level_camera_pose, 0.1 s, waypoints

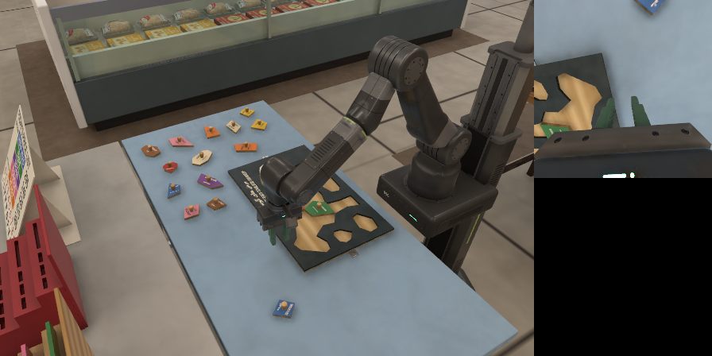R 24 872 793, 0 100 1, -92 1 -40, 28. Base. Camera 945, -1 64 77, 100 1 0
R506718448500600501408501460028 B500500500

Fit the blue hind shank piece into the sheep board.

R506718441500600501408501461028 B500499499
